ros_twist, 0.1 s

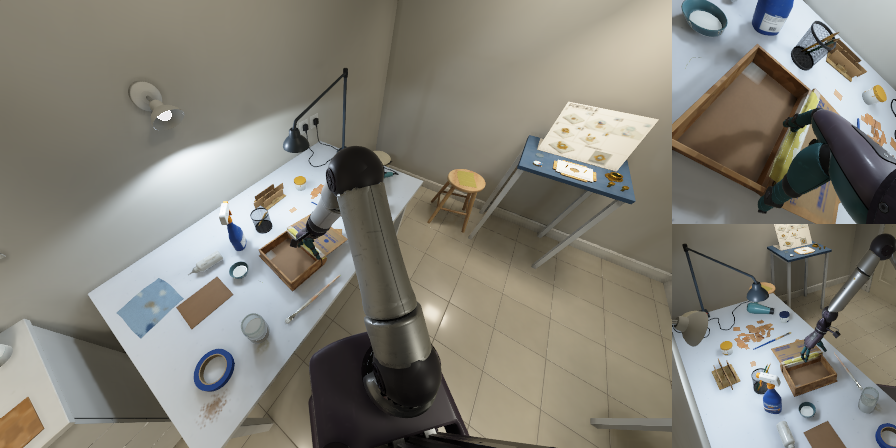R 552 138 80, -16 -11 -98, 81 54 -20, 96, tips 15 -13 123, 24 105 124, 6 107 126, -10 40 66, -22 39 59. Base. Camera 19 138 849, 64 -14 -76, -21 -98 0

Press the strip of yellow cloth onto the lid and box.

twist: {linear: {x: -0.010, y: -0.004, z: 0.014}, angular: {x: 0.00, y: 0.00, z: 0.00}}
gripper: {position: 0.096}
thumb: {thumb_x: 0.000, thumb_y: 0.000, thumb_z: 0.000}
index: {index_x: 0.000, index_y: 0.000, index_z: 0.000}
middle: {middle_x: 0.000, middle_y: 0.000, middle_z: 0.000}
ring: {ring_x: 0.000, ring_y: 0.000, ring_z: 0.000}
little: {little_x: 0.000, little_y: 0.000, little_z: 0.000}
cmd_vel: {linear: {x: 0.000, y: 0.000}, angular: {z: 0.00}}
